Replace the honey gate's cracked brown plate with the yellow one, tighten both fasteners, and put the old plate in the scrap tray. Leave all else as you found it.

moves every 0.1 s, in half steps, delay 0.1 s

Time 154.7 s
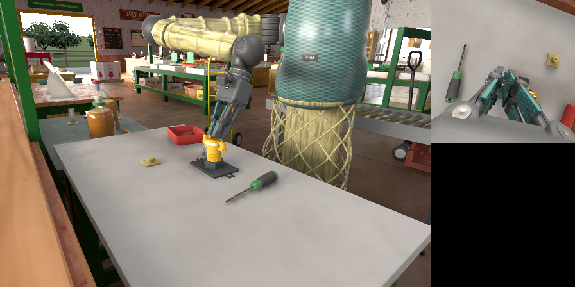C518 R502552432467591475440500580008e442481535

hold
R501504502
hold
R499504503
hold
R496504502
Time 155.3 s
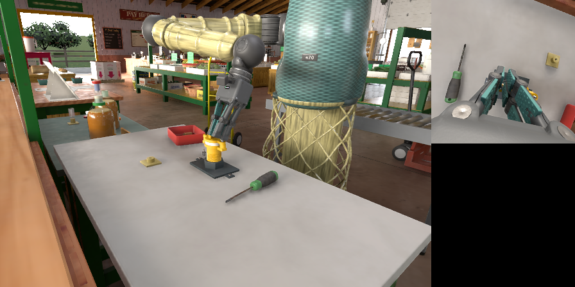C518 R502552432467591475440500580008e442481536

hold
R497504499
hold
R500504500
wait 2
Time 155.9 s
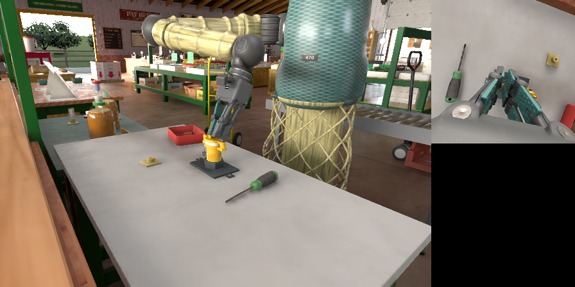C518 R502552432467591475440500580008e442481536

R497504499
R496504497
R498504496
R501504497
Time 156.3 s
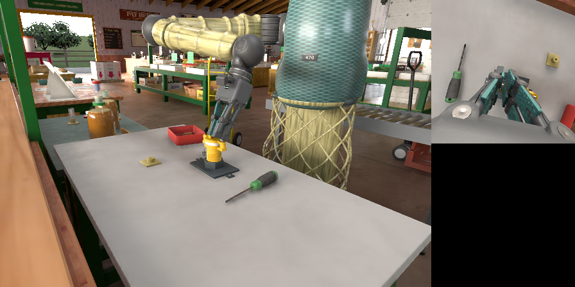C518 R502552432467591475440500580008e442481536

R502504499
R503504501
R502504504
R500504504
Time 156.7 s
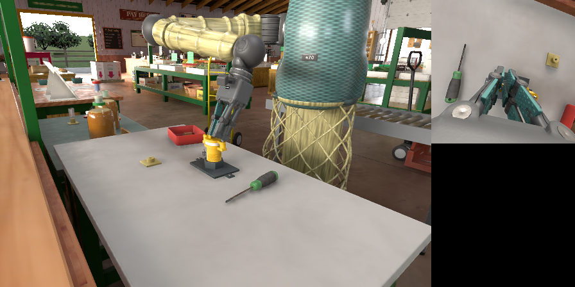C518 R502552432466591475440500580008e443481535

R499500498498500501504
R499500498500500500508
hold
hold
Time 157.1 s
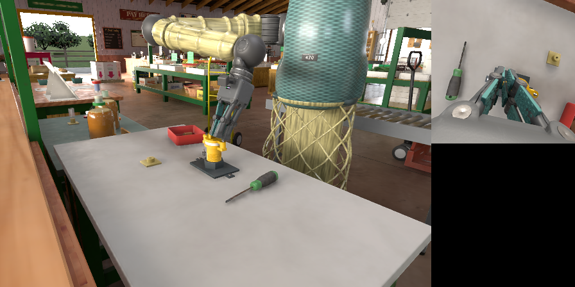C518 R503552432468592476440500580007e442480535

hold
R499500498500500500517
hold
hold
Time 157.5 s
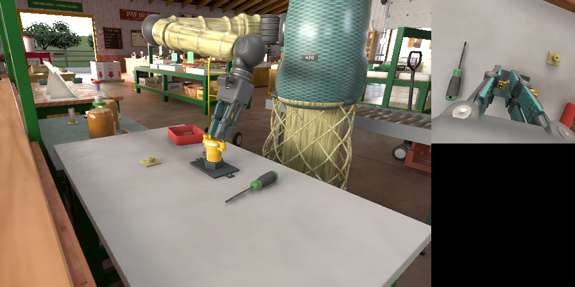C518 R502552432468592476440500580024e442480535

hold
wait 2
R500484500
R501468502500498500500
R499464507500484500500
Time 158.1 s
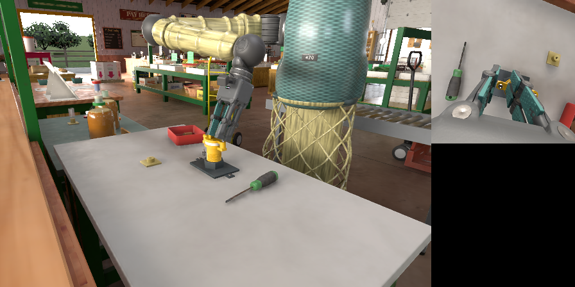C518 R502551432468592476440500580024e442480535

R497472515502468499503e481486540
R491482525505448497500e473492563
R489490534507428496504e470490578
R486494537507420496500e468488588
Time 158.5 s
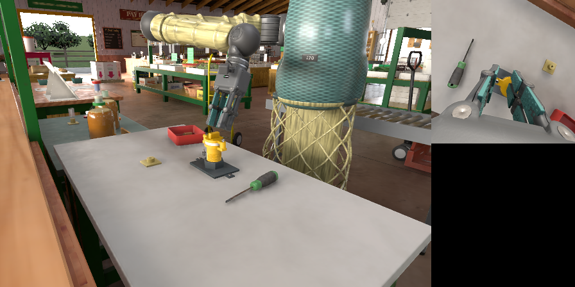C518 R502545435474592471423499564027e439476543

R489496538507418496500e473494581
R490494535508418498500
R491496537509420500500
R492496539509420500503e493434542
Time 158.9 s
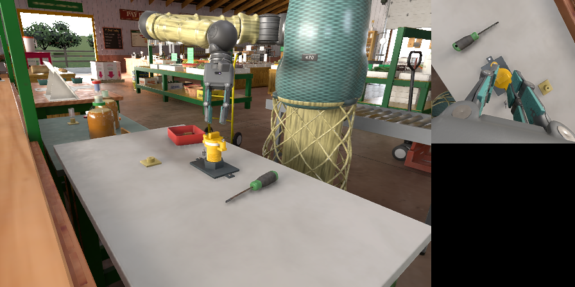C518 R499544443496594467400499509028e433474560

R492500539510420501500e497440529
R492498536509418504500e497476524
R492506536509416504500e495502521
R490508535507414505500e499506510
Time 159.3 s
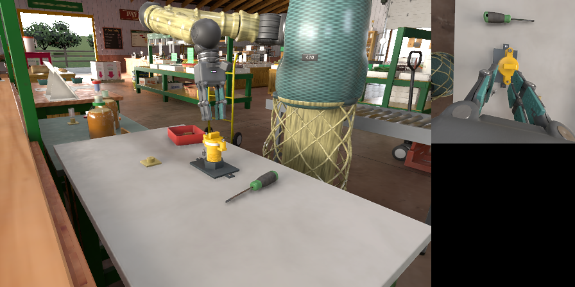C518 R497543452512596476413499451031e432465568

R494512535507412508500e499504503
R496516534507410508503e502506492
R496518530505410509500e501504490
R496522530503410510504e502504487
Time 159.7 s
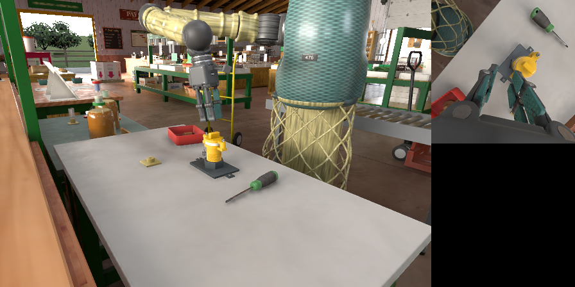C518 R495546459518598492461499408032e432466570

R495526528501410511500e503506485
R495532528499410510500e501508493
R495532523498410508500e501506493
R494536522498412508500e501510493
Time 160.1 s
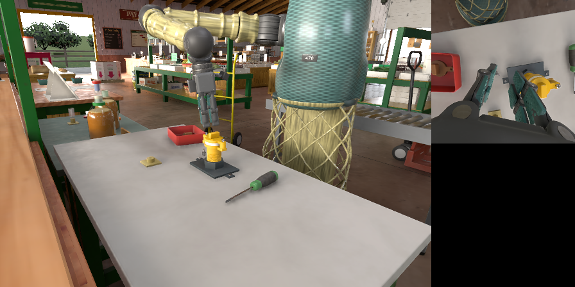C518 R494552465513599503526499404036e432468568

R493538520496412509500e499510498
R491540516493412508500e500510500
R492540514494414506500e499514503
R492542511493420504500e498514508
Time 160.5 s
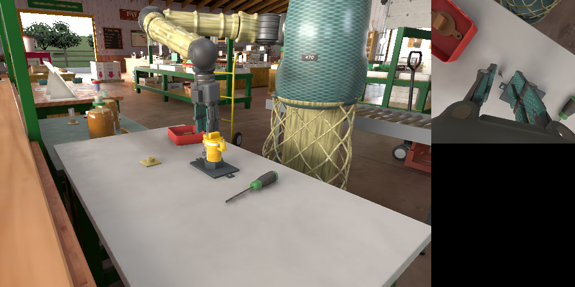C518 R492560470504600505580500440036e432469567

R493536508493428504500e497508511
R492530507495438503500e497508511
R494526506496450500500
R495520503496462500500
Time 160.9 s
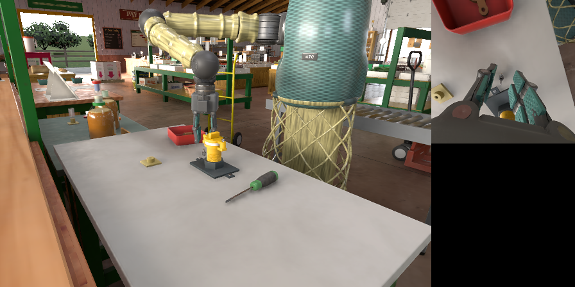C518 R490568472500600502600501491036e432472569

R498510501498480501500
hold
R502498499500500500500
hold
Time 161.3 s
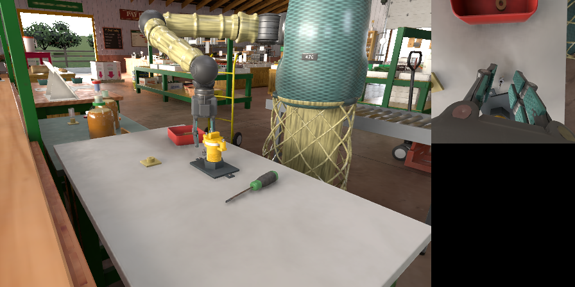C518 R490571472499600500600501508036e432473569

R500502500500500500488
R501514497
R502528495500500500489
R502530495
